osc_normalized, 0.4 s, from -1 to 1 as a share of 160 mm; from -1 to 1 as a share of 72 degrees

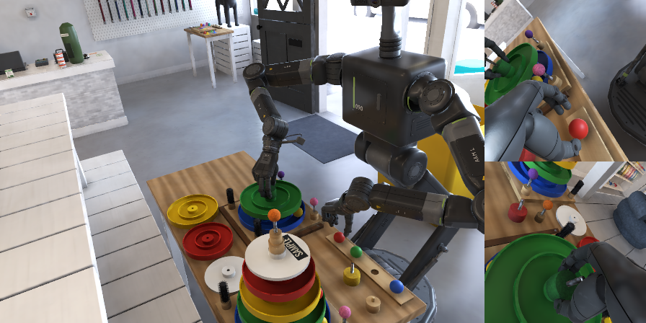R 398 -111 114, 0 0 -100, 81 58 0, 35, tips 10 22 124, 24 71 125, 6 73 125, -10 43 56, -22 42 51. L 282 127 62, 0 0 -100, 2 100 0, 47, tips 15 -16 124, 24 -78 125, 6 -78 125, -10 -40 66, -21 -39 59. Base. Camera 890 879 845, -33 -81 -48, -90 42 -10

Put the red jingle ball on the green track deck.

[-0.014, 0.005, -0.007, 0.001, 0.002, 0.010, 0.59, 0.010, 0.001, -0.001, 0.000, 0.000, 0.000, 0.000, 0.000, 0.000, 0.000, 0.000, 0.000, 0.000, 0.000, 0.000, 0.000, 0.000, 0.000, 0.000, 0.000, 0.000, 0.02, 0.000, 0.000, 0.000, 0.000, 0.000, 0.000, 0.000, 0.000, 0.000, 0.000, 0.000, 0.000, 0.000, 0.000, 0.000, 0.000, 0.000, 0.000]
